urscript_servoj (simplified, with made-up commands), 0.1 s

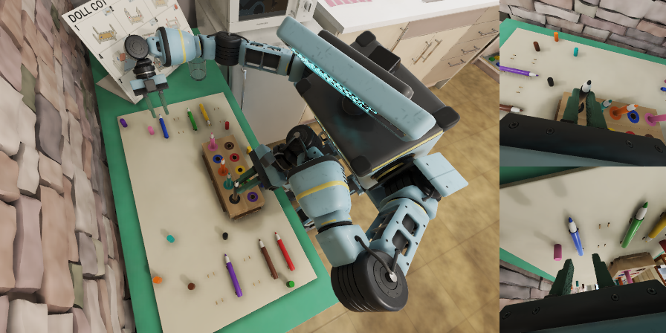R joints 125 43 -73 48 117 -98 96, 655 -340 74, -3 63 -78, -100 -6 -1, 33. L joints 143 25 -87 128 58 -99 100, 513 54 147, 77 -1 -64, -1 -100 1, 13. Torso joints 235. Base. Camera 640 279 719, -27 -41 -87, -91 39 10
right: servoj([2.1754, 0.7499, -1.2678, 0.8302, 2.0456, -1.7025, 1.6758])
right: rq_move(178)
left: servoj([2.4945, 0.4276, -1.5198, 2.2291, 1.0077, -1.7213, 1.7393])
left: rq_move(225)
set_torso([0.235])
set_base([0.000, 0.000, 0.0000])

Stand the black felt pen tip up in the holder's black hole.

right: servoj([2.1609, 0.7276, -1.2634, 0.7610, 2.0500, -1.7072, 1.6590])
left: servoj([2.4906, 0.4265, -1.5219, 2.2286, 1.0044, -1.7199, 1.7414])
left: rq_move(255)
set_base([0.000, 0.000, -0.0002])
